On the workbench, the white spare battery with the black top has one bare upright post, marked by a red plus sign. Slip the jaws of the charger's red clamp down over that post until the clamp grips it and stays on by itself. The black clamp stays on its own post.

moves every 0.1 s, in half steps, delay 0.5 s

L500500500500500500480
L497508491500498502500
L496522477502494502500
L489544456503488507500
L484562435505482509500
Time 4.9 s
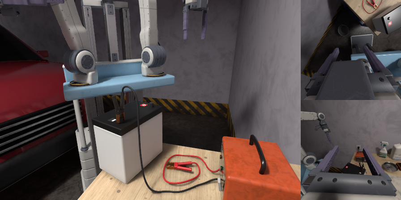C520 R442476373600507497495523403080e416440430 L549502435500600500410500456080e501440490

L478580420506478511500
L476590409508476511500
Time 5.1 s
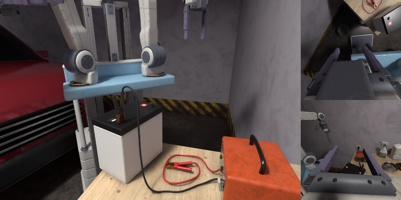C520 R442476373600507497495523403080e416440430 L549503434500600500410500456060e501440490

L473598403508474511500
L469600400509472509500
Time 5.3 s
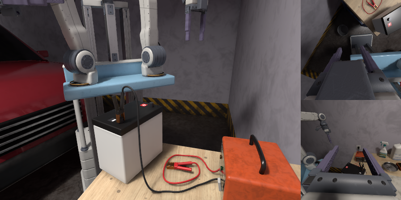C520 R442476373600507497495523403080e416440430 L549505432499600501411499454060e503440488

L467602400507470509500
L467602402507470509500
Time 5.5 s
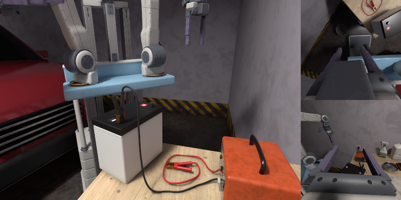C520 R442476373600507497495523403080e416440430 L547511426496600502414497449060e507439483

L465604401507470509500
L465604401507472509500
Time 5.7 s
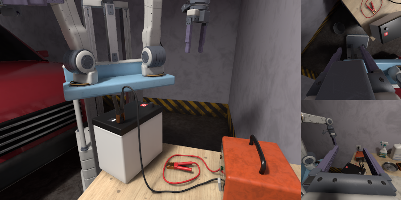C520 R442476373600507497495523403080e416440430 L545518418492600505418496443060e511440476

L463606403507472509500
L463606403505472509500
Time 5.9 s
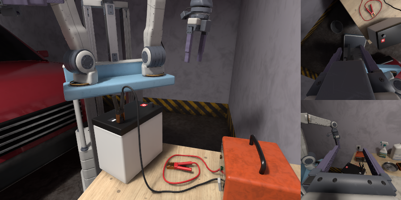C520 R442476373600507497495523403080e416440430 L542527410489599507423496436060e516441467

L462608405505470507500
L462608407505470507500
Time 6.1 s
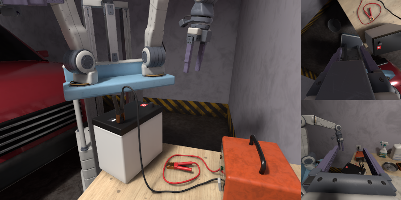C520 R442476373600507497495523403080e416440430 L540535403486599508429496430060e519444458

L461610411505468507500
L461612413505468507500
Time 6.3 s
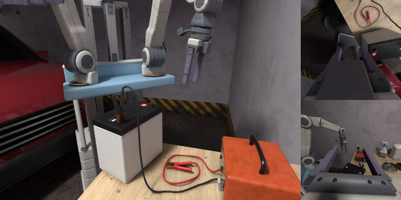C520 R442476373600507497495523403080e416440430 L537543395483598509434496425060e522447449

L464612419505470507500
L467608430505470507500
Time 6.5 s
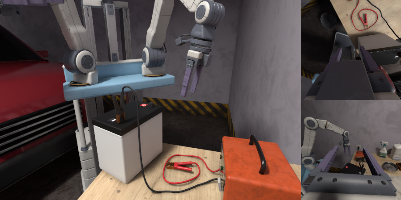C520 R442476373600507497495523403080e416440430 L534552387480598510440496420060e524452440

L470598445505474505500
L476584460503476505500
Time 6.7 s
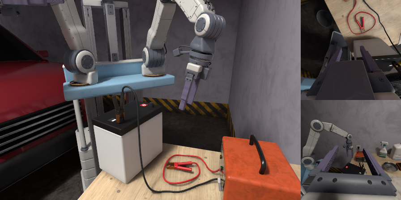C520 R442476373600507497495523403080e416440430 L530561380478597510448497415060e525459432

L482568475504482503500
L488550486502486502500
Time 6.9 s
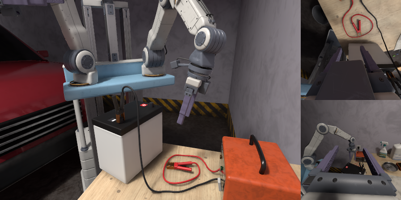C520 R442476373600507497495523403080e416440430 L527570373475596510455497411060e525466424

L493532493502490502500
hold
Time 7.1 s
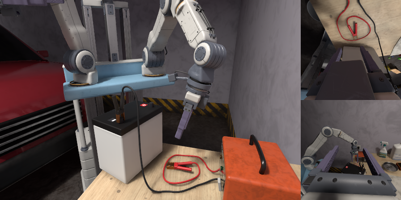C520 R442476373600507497495523403080e416440430 L525578368473596510462499407060e526473418

hold
L500502500500500500500
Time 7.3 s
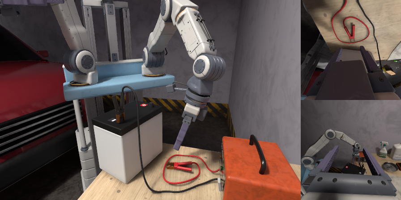C520 R442476373600507497495523403080e416440430 L523584366471595509468499405060e526477415

hold
hold
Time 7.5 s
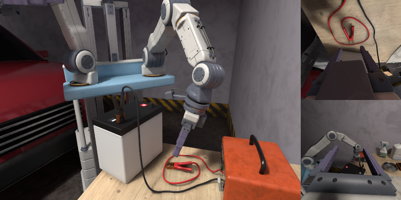C520 R442476373600507497495523403080e416440430 L522587365471595509471500404060e526480414

L502516502501498504484
L504532503503494509500
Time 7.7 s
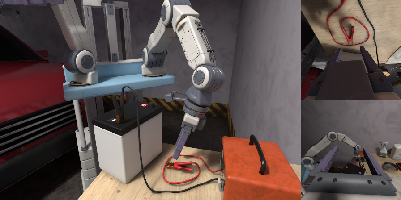C520 R442476373600507497495523403080e416440430 L522588365470595509472500404060e526480413

L499552506504492513500
L493560505504490513500
L489558504502494511500
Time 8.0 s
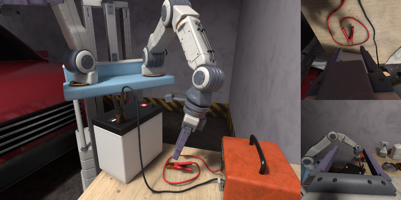C520 R442476373600507497495523403080e416440430 L522588365470595509472500404060e526480413

L489550504
L491538505
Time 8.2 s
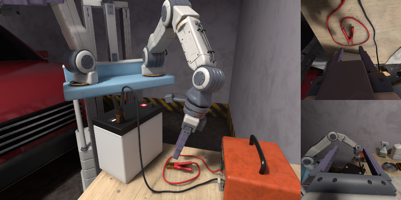C520 R442476373600507497495523403080e416440430 L522590365469595509473500404044e527482413

L491528503
L494520501
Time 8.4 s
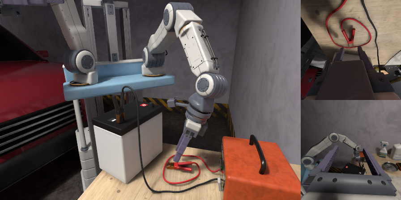C520 R442476373600507497495523403080e416440430 L522596365464593509476500403044e529486411

L494512501
hold
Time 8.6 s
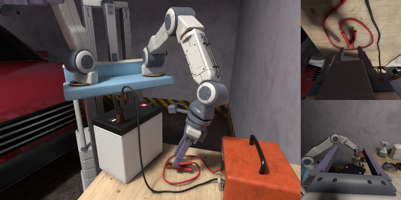C520 R442476373600507497495523403080e416440430 L521599366462592509477500403044e530489410

hold
hold
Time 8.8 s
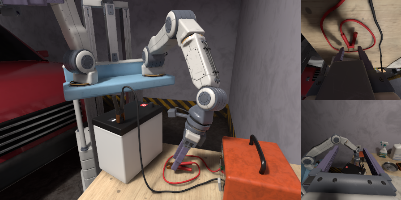C520 R442476373600507497495523403080e416440430 L520602366462592509477500403044e530490409

hold
L502500500500500500460
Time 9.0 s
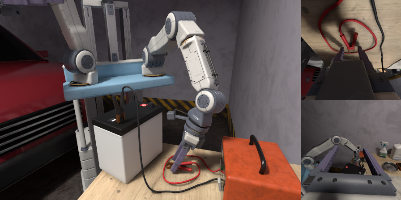C520 R442476373600507497495523403080e416440430 L520603366462592509476500403044e530491409

L502500500500500500460
L500500500500500500461
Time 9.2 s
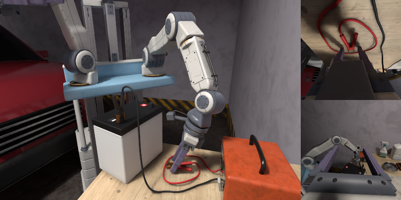C520 R442476373600507497495523403080e416440430 L520603366462592509477500403044e529491408

L500500500
hold
hold
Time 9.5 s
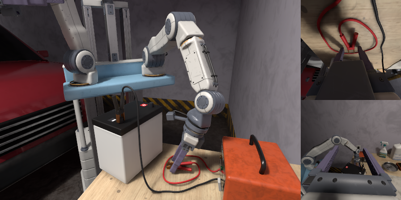C520 R442476373600507497495523403080e416440430 L520603366462592509477500403025e529491408

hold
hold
